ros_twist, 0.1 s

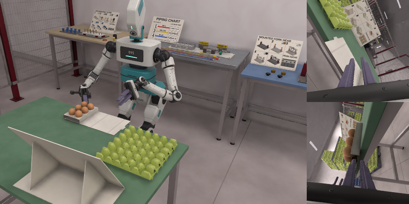R 609 -70 802, 71 71 0, 0 0 -100, 13. L 603 195 891, 98 0 -17, 16 -32 93, 20. Base. Camera 1798 1010 1613, -80 -39 -45, -46 89 4

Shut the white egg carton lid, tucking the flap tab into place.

right_twist: {linear: {x: 0.000, y: 0.000, z: 0.000}, angular: {x: 0.00, y: 0.00, z: 0.00}}
right_gripper: {position: 0.013}
left_twist: {linear: {x: 0.054, y: 0.110, z: -0.100}, angular: {x: 0.39, y: 0.96, z: 0.51}}
left_gripper: {position: 0.020}
cmd_vel: {linear: {x: 0.000, y: 0.000}, angular: {z: 0.00}}
